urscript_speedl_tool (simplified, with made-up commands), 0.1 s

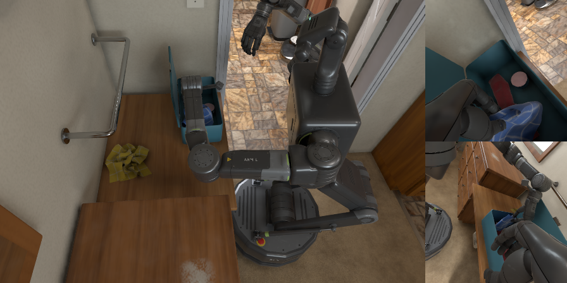R 208 724 1046, 0 100 -1, -49 -1 -87, 32, tips 15 23 124, 21 70 125, 4 71 125, -12 71 121, -28 73 109. L -39 866 828, 5 99 -10, 13 -10 -99, 0, tips 15 -36 125, 21 -50 125, 5 -50 126, -13 -47 121, -28 -49 109. Base. Camera 1021, 3 80 60, 100 -3 0

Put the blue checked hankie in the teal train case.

right: speedl(in_tool([0.000, 0.000, 0.000, 0.00, 0.00, 0.00]), a=5)
right: rq_move(170)
right: set_thumb([0.000, 0.000, 0.000])
right: set_index([0.000, 0.000, 0.000])
right: set_middle([0.000, 0.000, 0.000])
right: set_ring([0.000, 0.000, 0.000])
right: set_little([0.000, 0.000, 0.000])
left: speedl(in_tool([0.005, -0.063, 0.045, -0.05, 0.05, 0.00]), a=5)
left: rq_move(255)
left: set_thumb([0.000, 0.000, 0.000])
left: set_index([0.000, 0.000, 0.000])
left: set_middle([0.000, 0.000, 0.000])
left: set_ring([0.000, 0.000, 0.000])
left: set_little([0.000, 0.000, 0.000])
set_base([0.000, 0.000, 0.00])
